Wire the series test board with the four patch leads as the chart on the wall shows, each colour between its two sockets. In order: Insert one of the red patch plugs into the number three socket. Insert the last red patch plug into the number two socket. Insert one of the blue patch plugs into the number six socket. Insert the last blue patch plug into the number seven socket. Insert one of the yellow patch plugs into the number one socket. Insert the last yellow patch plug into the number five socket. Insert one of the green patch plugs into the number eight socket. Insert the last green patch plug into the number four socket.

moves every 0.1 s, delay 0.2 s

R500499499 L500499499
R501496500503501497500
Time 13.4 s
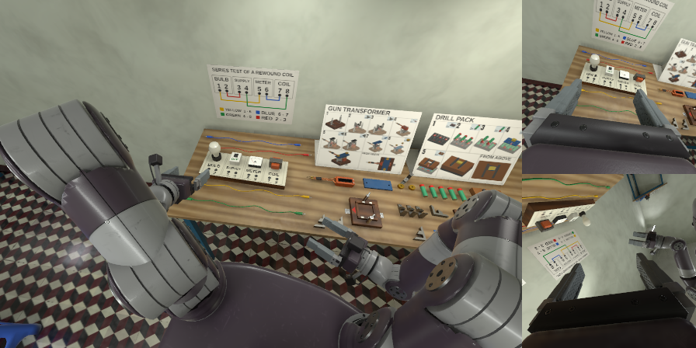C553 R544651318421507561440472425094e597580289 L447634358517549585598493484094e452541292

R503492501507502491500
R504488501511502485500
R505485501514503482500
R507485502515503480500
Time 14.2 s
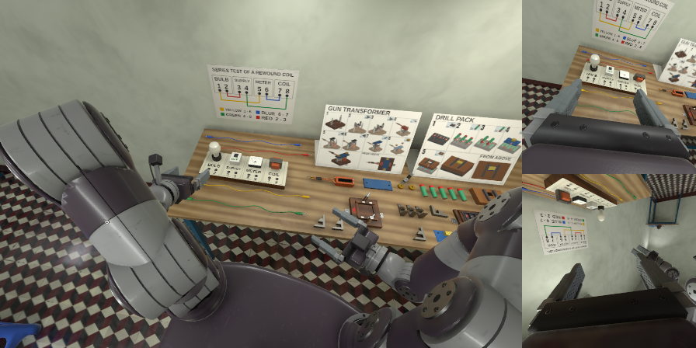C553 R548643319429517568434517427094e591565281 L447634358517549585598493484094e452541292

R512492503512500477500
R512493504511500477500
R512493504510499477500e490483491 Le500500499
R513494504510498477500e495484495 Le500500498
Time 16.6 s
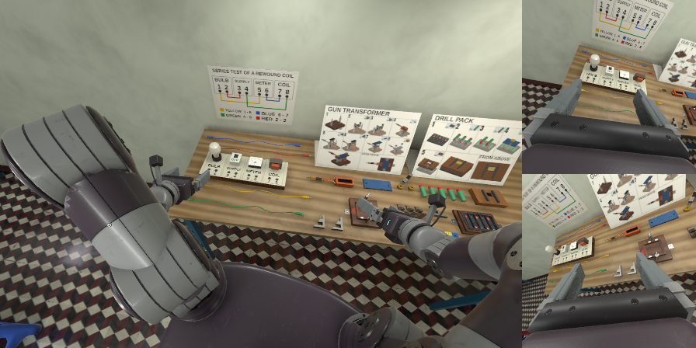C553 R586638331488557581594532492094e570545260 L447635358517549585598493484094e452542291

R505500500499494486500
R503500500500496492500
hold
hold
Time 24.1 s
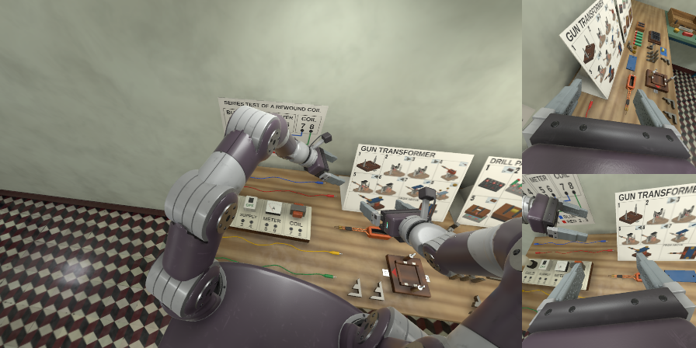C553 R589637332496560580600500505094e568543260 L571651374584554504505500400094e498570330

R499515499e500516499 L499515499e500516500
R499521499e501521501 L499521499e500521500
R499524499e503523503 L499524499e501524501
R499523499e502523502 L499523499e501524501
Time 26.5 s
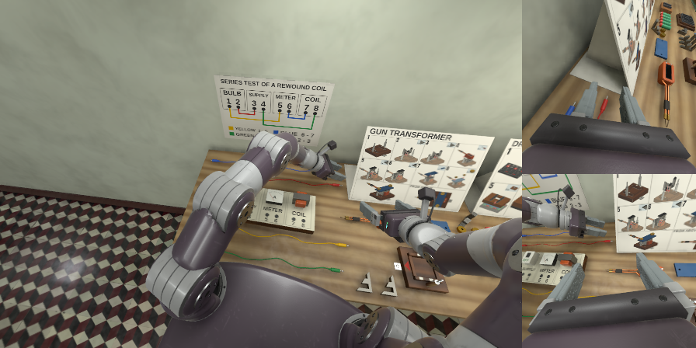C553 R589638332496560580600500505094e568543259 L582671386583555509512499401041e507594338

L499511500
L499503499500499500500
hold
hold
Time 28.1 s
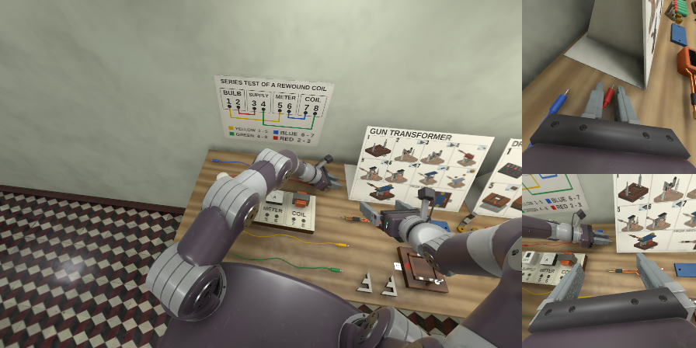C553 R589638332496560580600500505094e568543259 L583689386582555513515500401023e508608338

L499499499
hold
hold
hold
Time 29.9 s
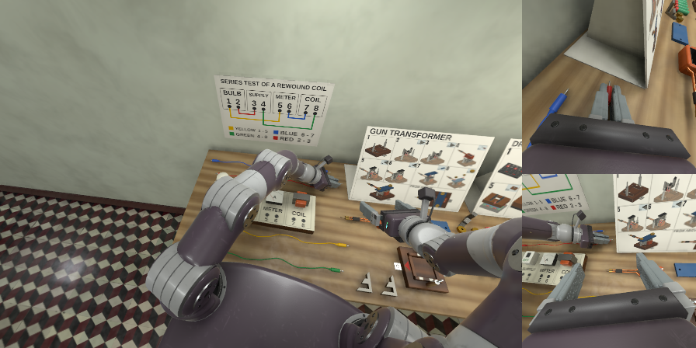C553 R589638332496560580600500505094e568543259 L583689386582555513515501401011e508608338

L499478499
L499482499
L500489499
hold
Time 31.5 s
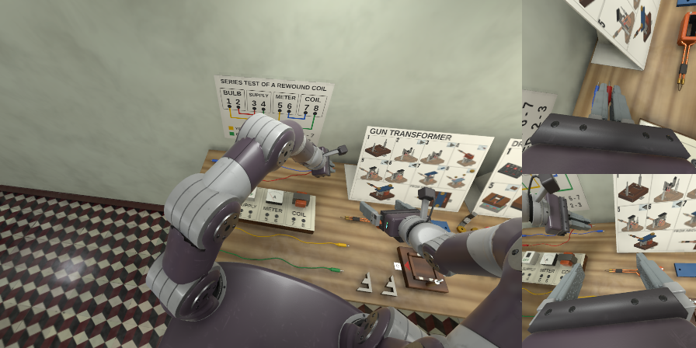C553 R589638332496560580600500505094e568543260 L567659382557574534498543410011e503568323

L447490479509511522500
L443494477508511522500
L441497476507511521500
L440502476506512520500
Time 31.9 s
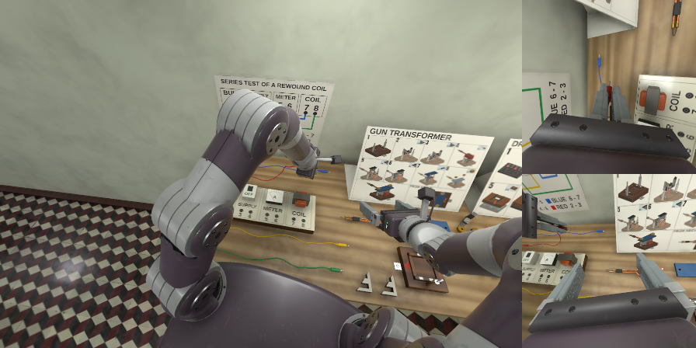C553 R589638332496560580600500505094e568543260 L550652376539583540475552418011e498551315

L440505476506512519500
L440507476506512519500
L441510477507512520500
L443514478507512520500
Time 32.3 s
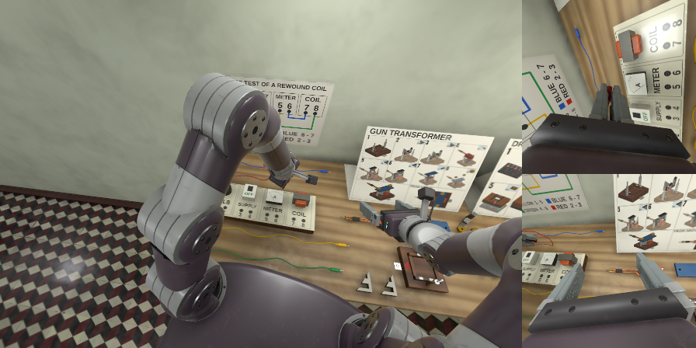C553 R589638332496560580600500505094e568543260 L522651365519587545443547433011e490543308

L448519480507512521500
L453524482506512523500
L461531486505511524500
L469535489504510524500
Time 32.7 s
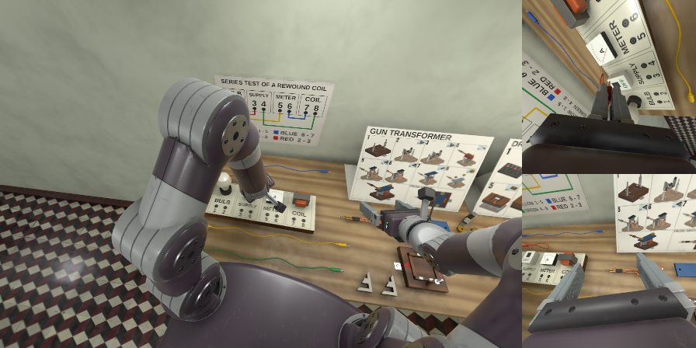C553 R589637332496560580600500505094e569543260 L498657356502585552420533450011e486543306

L478531492502508519500
L487522495501505513500
L493512496501502507500
hold
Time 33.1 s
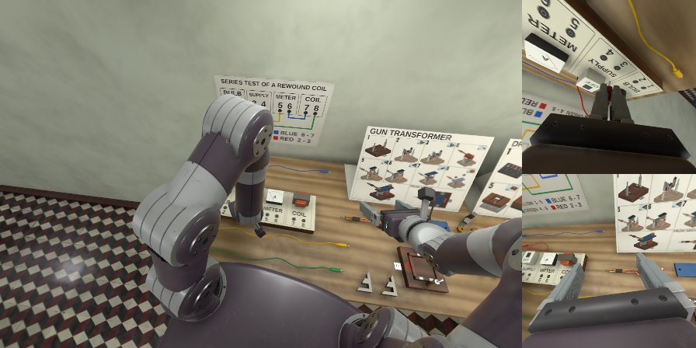C553 R589637332496560580600500505094e568543260 L486670351485581557407508463011e495556317

hold
hold
hold
hold
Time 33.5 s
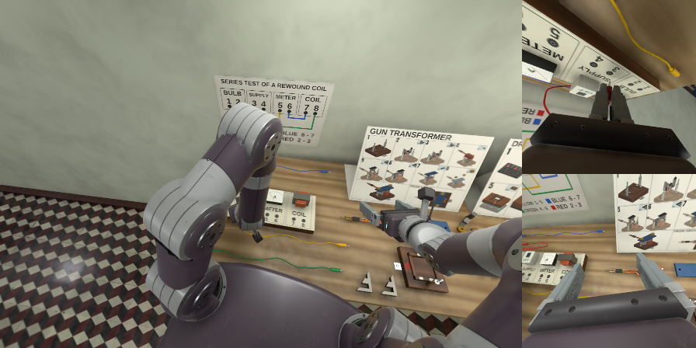C553 R589638332496560580600500505094e568543260 L483675350479579558406500466011e498560319

L500500500
L501500500
hold
L500499500
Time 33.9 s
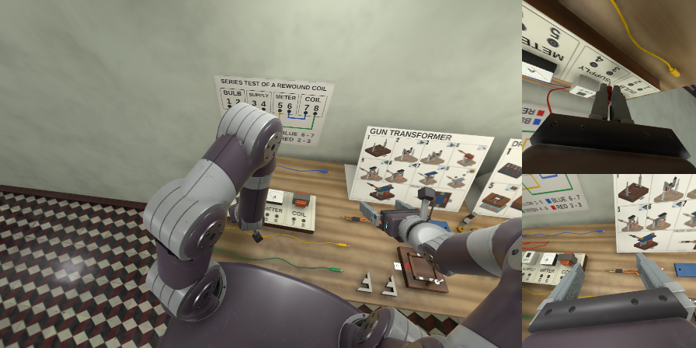C553 R589638332496560580600500505094e568543260 L483675350479579558406500466011e498560319

hold
hold
L500501499
L500503499
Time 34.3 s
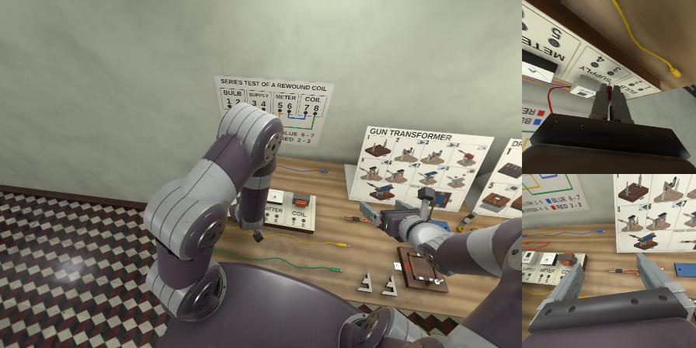C553 R589638332496560580600500505094e568543260 L484675351479579558406500466011e498560319

L500504499
L500505499
L500505499
L499504499
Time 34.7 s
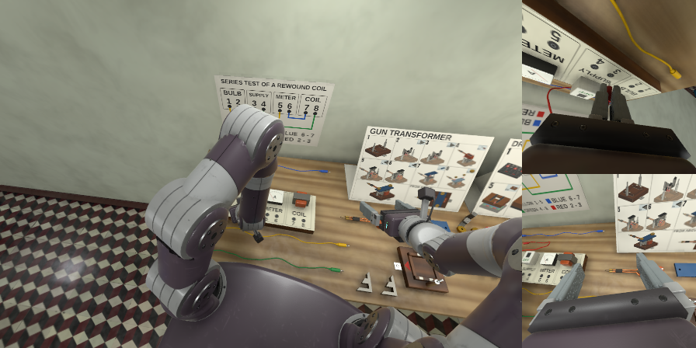C553 R589638332496560580600500505094e568543260 L484676350479579558406500466011e499562320

L499502499
L499502499
L500502500
L500502500
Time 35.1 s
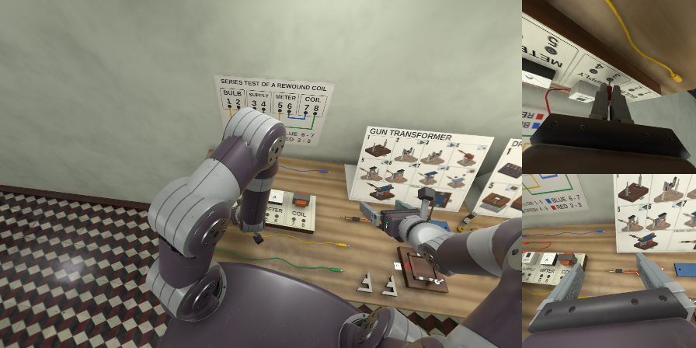C553 R589638332496560580600500505094e568543260 L484678350479579558406500466011e499564321

L500504500
L500506500
L500509500
L499500501500500500500
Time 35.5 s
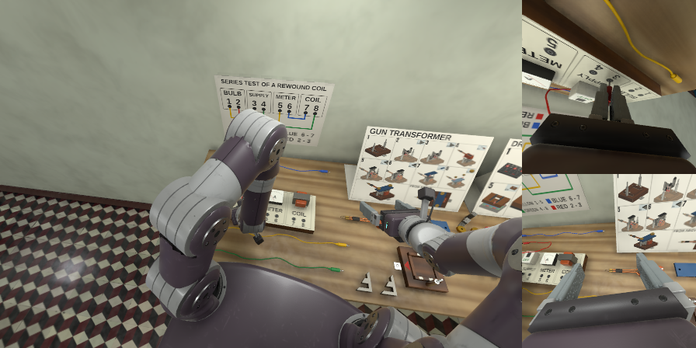C553 R589637332496560580600500505094e568543260 L484679351479578559406500466011e500565321

L499500501498500499500
L499501501498500499500
hold
hold
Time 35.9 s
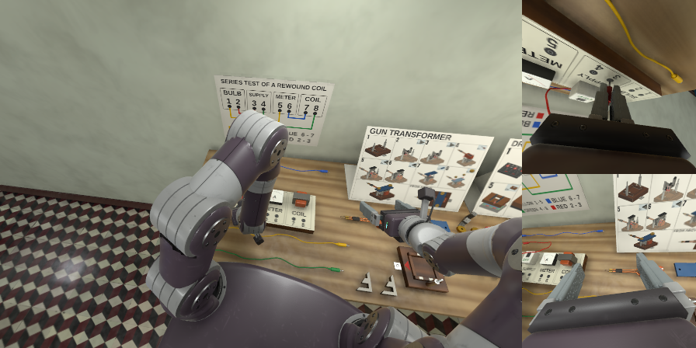C553 R589638332496560580600500505094e568543260 L484678350479578559406501466011e500565321

hold
L500495499498501500500
L499491499
L499493500
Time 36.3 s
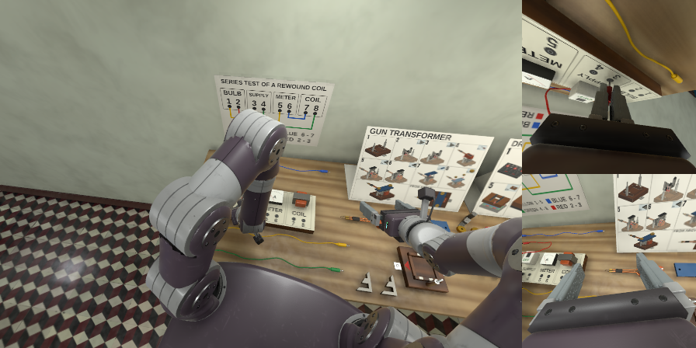C553 R589637332496560580600500505094e568543260 L484679351479578559406501466011e500565321

hold
L500499499
hold
hold
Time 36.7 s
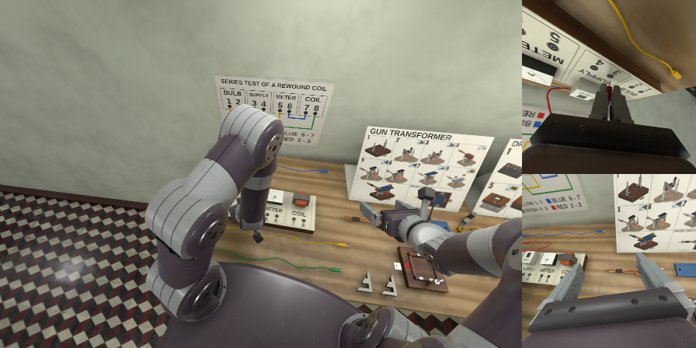C553 R589637332496560580600500505094e568543260 L484676350480579558406500467011e498562320

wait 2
L500502500
L500504500
hold
L499501499
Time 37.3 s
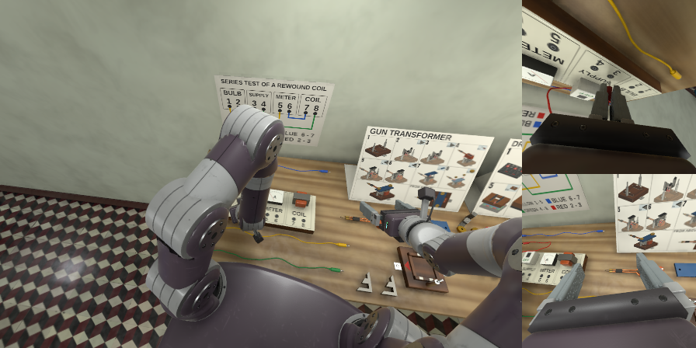C553 R589637332496560580600500505094e568543260 L484677350479579558406500467011e499562320

L499502499
L500502499
L500502500
L499503500
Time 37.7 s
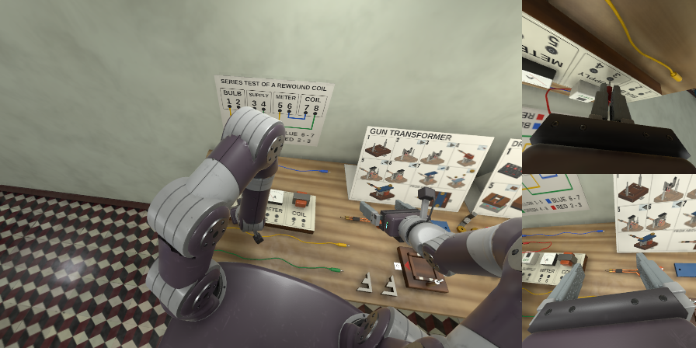C553 R589638332496560580600500505094e568543260 L484678350479579558406500467011e499564321

L499503499
L499505499
L499507500
L499510500
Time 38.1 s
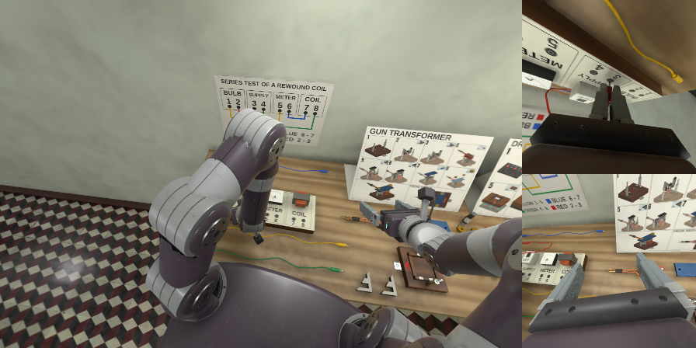C553 R589638332496560580600500505094e568543260 L484679351479578559406500467011e500565321

L499500500499500500500
L499499500498500499500
L499500501
hold
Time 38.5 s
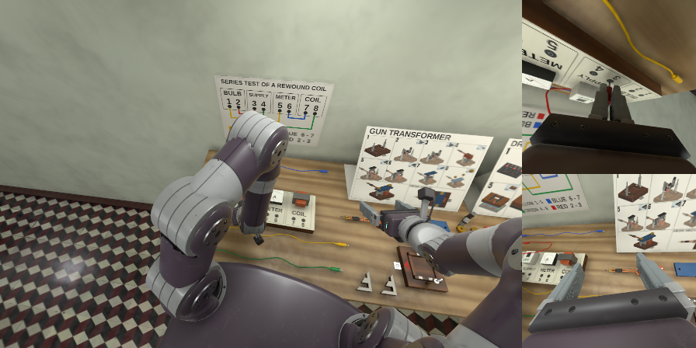C553 R589638332496560580600500505094e568543261 L484679351479577560406500466011e501565322

hold
hold
L499500499499500500500
L499498499496500499500
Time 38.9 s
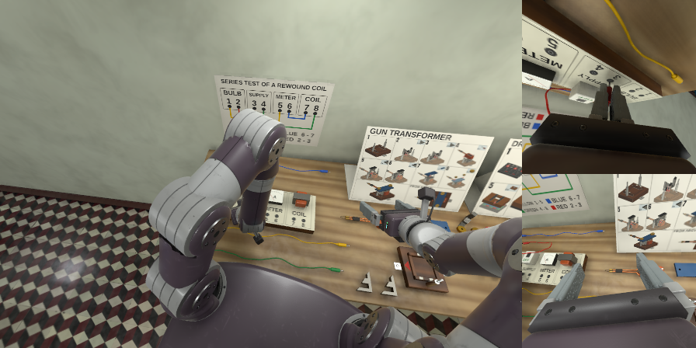C553 R589637332496560580600500505094e568543260 L484679351479578559406501466011e500565321

L499496498494500498500
L499496498495500498500
hold
L500501499
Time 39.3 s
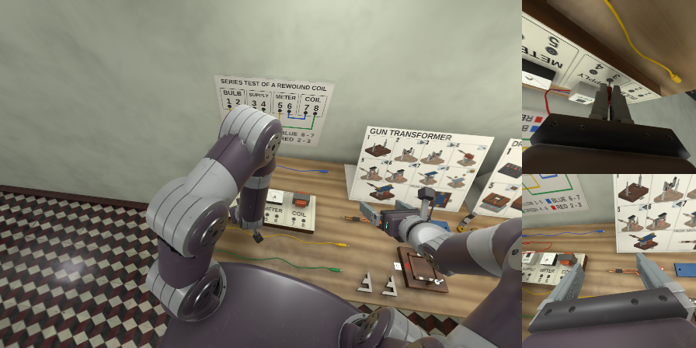C553 R589638332496560580600500505094e568543260 L484678350481582554406500466011e497562321

L500502499
L500502499
L500502500
L500502500
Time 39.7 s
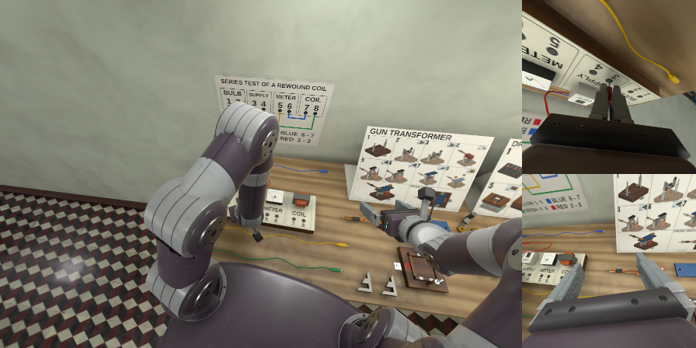C553 R589637332496560580600500505094e568543260 L484678350481583553406500466011e496561321

L499503499
L499504499
L498505499
L498506499
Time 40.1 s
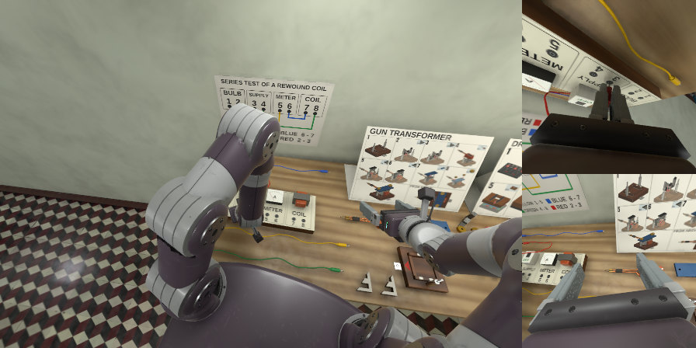C553 R589637332496560580600500505094e568543260 L484679350481583553406500466011e497563322

L498507499
L498507499
L498508500
L498508500
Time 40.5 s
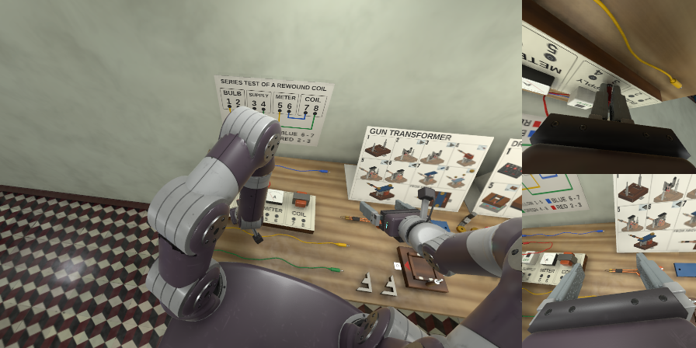C553 R589638332496560580600500505094e568543260 L484681350482582554406501467011e498565323

hold
L499500500499500500500
hold
hold
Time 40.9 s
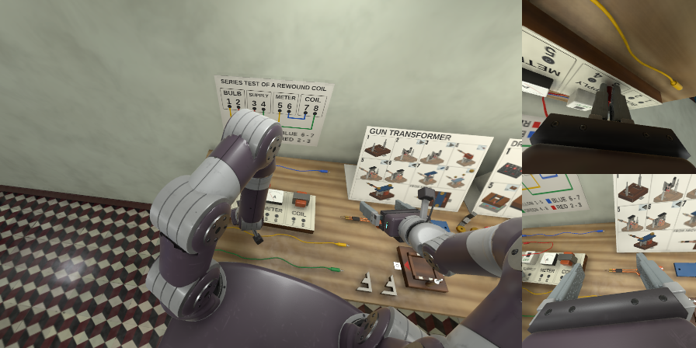C553 R589638332496560580600500505094e568543261 L484682350481582554406501466011e498566324

hold
hold
hold
L498500499499500500514
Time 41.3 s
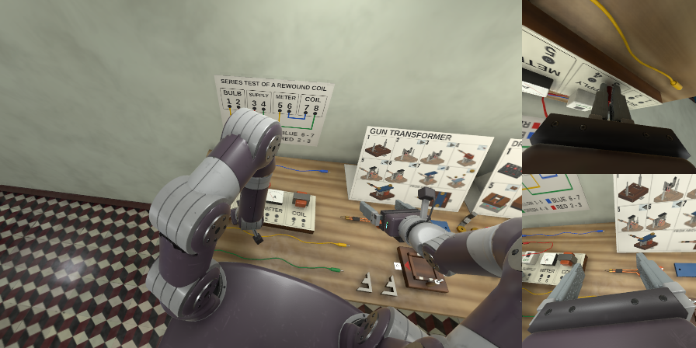C553 R589637332496560580600500505094e568543260 L484682350481582553406500466011e498566323

L498500499499500500510
hold
hold
L502492495
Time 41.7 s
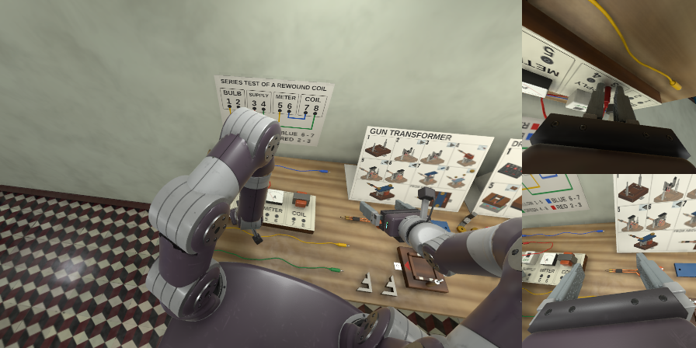C553 R589638332496560580600500505094e568543260 L484682350481583553406500466021e498566323

L504478487501499499500
L505464483502494496505
L504453483502488491500
L502450487503484486505e467452452
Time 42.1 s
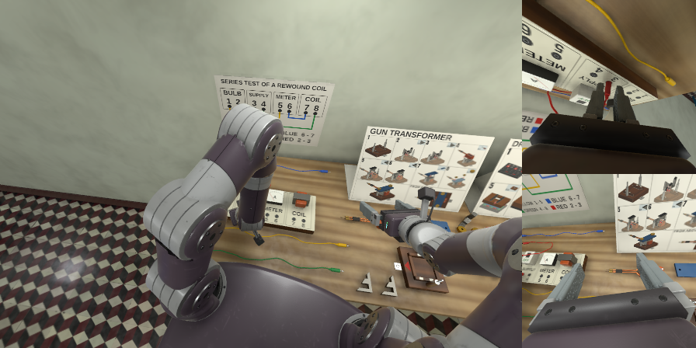C553 R589638332496560580600500505094e568543259 L485678347482583553406501466021e498561319

L499455493504482484500e460462452
L498460498503480484505e462470458
L497463502503479484500
L497466504503480483505
